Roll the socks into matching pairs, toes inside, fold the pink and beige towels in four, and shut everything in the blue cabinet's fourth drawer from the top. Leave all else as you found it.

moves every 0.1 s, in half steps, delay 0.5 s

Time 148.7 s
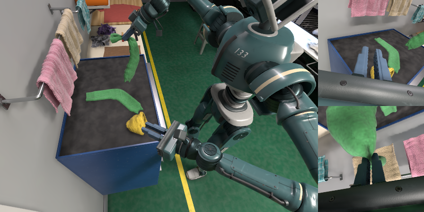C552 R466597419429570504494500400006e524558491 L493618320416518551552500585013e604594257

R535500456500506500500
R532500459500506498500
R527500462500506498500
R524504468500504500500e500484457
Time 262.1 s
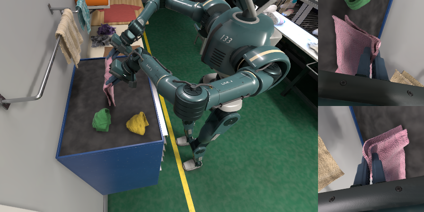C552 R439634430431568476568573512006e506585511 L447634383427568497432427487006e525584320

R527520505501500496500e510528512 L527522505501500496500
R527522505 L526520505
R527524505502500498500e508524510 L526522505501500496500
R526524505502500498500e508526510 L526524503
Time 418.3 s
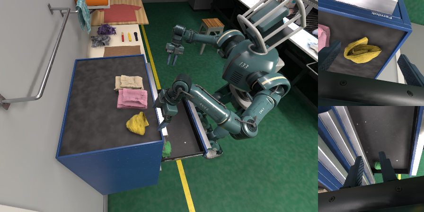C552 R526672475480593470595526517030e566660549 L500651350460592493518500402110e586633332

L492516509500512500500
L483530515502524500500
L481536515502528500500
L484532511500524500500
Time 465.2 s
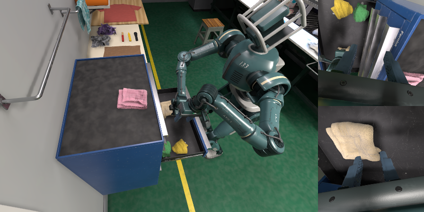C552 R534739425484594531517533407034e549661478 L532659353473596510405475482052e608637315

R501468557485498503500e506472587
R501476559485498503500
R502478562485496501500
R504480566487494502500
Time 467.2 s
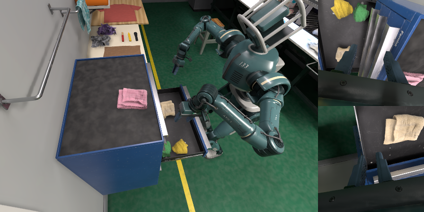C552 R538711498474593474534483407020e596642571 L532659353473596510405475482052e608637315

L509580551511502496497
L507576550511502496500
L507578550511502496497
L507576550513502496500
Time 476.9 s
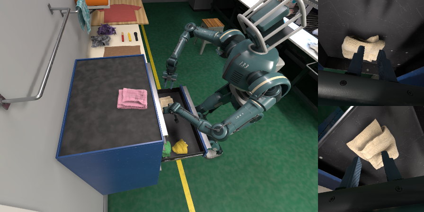C552 R527734477494597475597500477040e566648552 L527747431487585551402496482023e587682352

R496540489502476500500 L495518507504500499497
R497534495502484500500 L496516509502500498500
R500530498502492500500 L498518512502500500497
R500528498e494508487 L498520512
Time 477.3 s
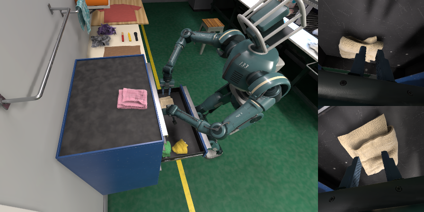C552 R524745470500597476600500501040e559655542 L525750433488582556402498482017e587684355

R500526500 L497520514500500500497
R498520500 L497518514
R500512500 L498512510500500500497
hold
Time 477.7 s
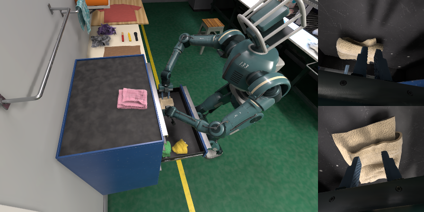C552 R524754468504597478598500517040e556660535 L524754435489581558402500482011e587687359

hold
hold
R500500500
R500504500
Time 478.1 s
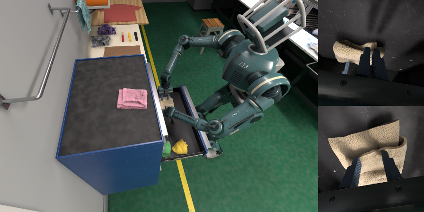C552 R524759468504597478598500518040e555662533 L524758438489581558402500482001e586689363

R500506500
R500506500
R500506500
R500506500
R500506500
R500508500
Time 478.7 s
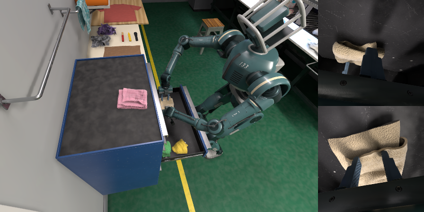C552 R524759468504597478598500518040e555663532 L523759438489581558402500482000e586689363

R500508500
R500508500
R500508500
R502508500
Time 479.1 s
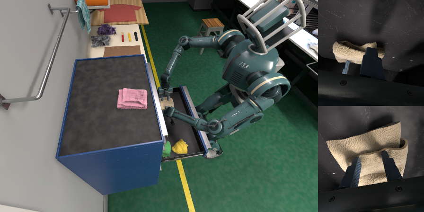C552 R524761468504597478598500518040e555664532 L523758438489581558402500482000e586689363

R500498500
hold
hold
hold
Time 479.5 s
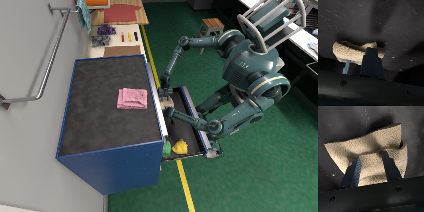C552 R524762468504597478598500518040e555664531 L523758438489581558402500482000e586689363

hold
hold
R500504500
hold
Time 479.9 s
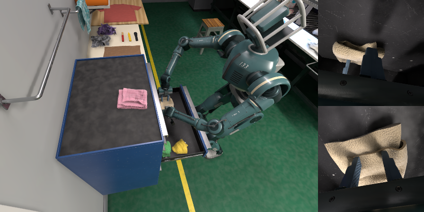C552 R524762468504597478598500518040e555664531 L523758438489581558402500482000e586689363

R500504500
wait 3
L499504504
L498506508
L498508510
L497508507
L497508506
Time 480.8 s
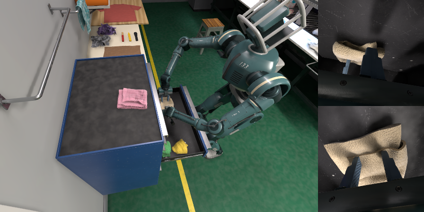C552 R524762468504597478598500518040e555665531 L523758438489581558402500482000e586689363

L498508508
L498508510
L498508508
L498508508
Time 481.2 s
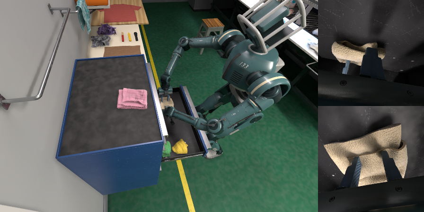C552 R524762468504597478598500518040e555665531 L523759439489581558402500482000e586689365

L498508510
L498506510
L497506506
L499506504
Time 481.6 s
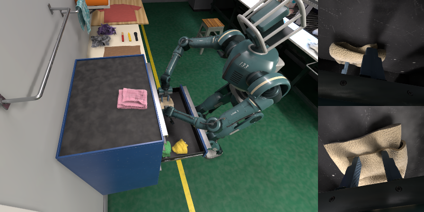C552 R524762468504597478598500518040e555665531 L523761441489581558402500482000e586690368

L499508504
L500508502
L500508502
L498506500
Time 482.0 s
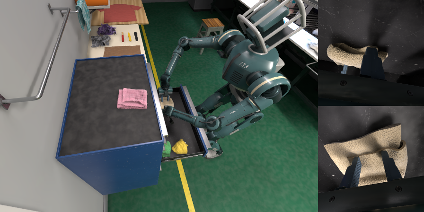C552 R524762468504597478598500518040e555665531 L522763443489581558402500482000e585690371

L498506500
L500508500
L500508500
R500500500 L500500500
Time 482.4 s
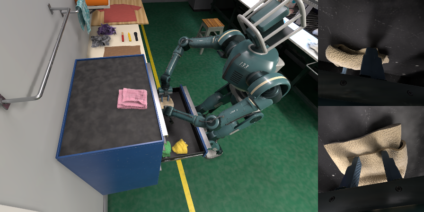C552 R524762468504597478598500518040e555665531 L522764444489581558402500482000e585691372

hold
hold
hold
hold
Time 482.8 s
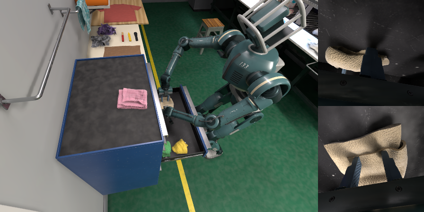C552 R524762468504597478598500518040e555665531 L522765444489581558402500482000e585691373

hold
L501502496
L500502490
L498502487
L498502487
L498502489
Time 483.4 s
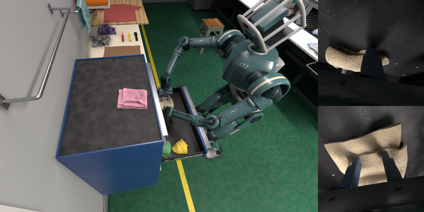C552 R524762468504597478598500518040e555664531 L522765444489581558402500482000e585691373

L498500489
L496502489
L496500491
L498500491
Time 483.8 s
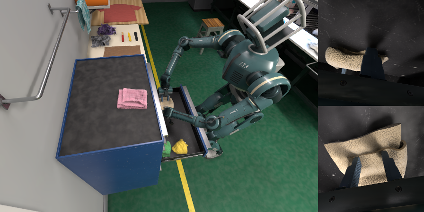C552 R524762468504597478598500518040e555664531 L522765442489581558402500482000e586691372

L496500491
L496500491
L496498491
L496500489
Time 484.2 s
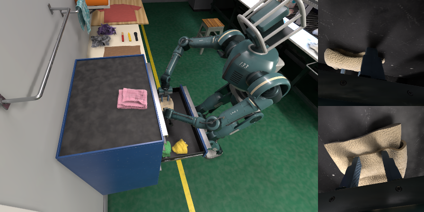C552 R524762468504597478598500518040e555664531 L521765439489581558402500482000e586691371

L494500489
L494500491
L494500491
hold
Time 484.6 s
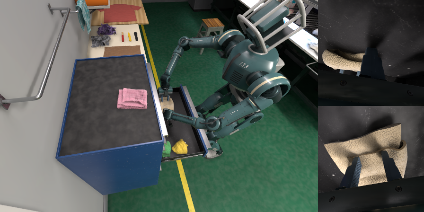C552 R524762468504597478598500518040e555664531 L521765437489581558402500482000e586691370

hold
hold
L504484501498500500532
L506470501
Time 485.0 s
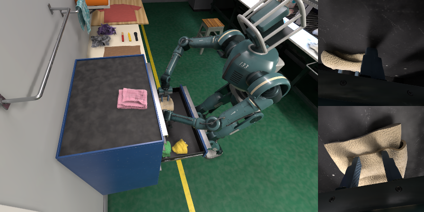C552 R524762468504597478598500518040e555664531 L519765435489581558402500482000e586690370

R500502500 L508466500
L510470502
L512476502
L511482504498500500500
L513486509494500499500
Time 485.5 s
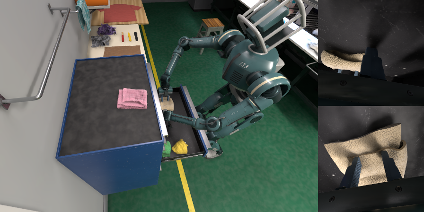C552 R524762468504597478598500518040e555664531 L519765435489581558402500482000e586690369

L513490515492500498500
L514492523493500497500
L515494529491500496500
L514494531490500498500e485488515
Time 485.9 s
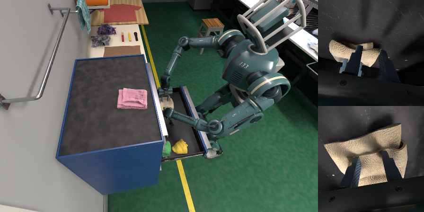C552 R524762468504597478598500518040e555664531 L522757435489581557402500482032e586688363

L512496533492500498500e484488519
L506498530492500498500
L503500525492500498500
L502506521
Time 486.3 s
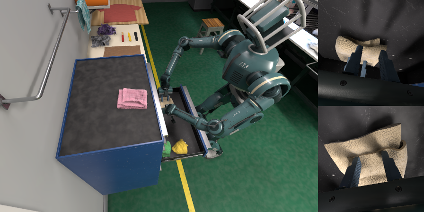C552 R524762468504597478598500518040e555664531 L524755438490584553402500482032e585687362

L500512520
L499520518
L499522516
L500514508
